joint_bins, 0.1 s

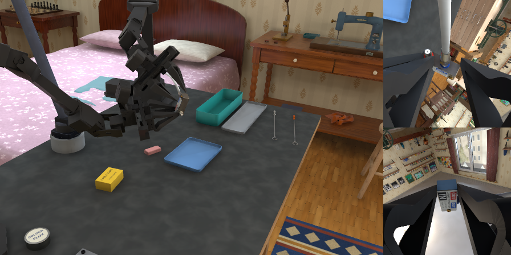R joints 72 26 112 -136 67 163, 349 3 981, 84 52 15, -54 82 20, 24. L joints 72 16 85 -53 62 11, 352 29 1023, 78 -13 -61, 62 23 75, 32. Camera 676 -847 1373, -28 86 -43, 94 33 4

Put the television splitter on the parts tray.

128 128 128 128 128 128 54 132 127 121 132 137 124 125
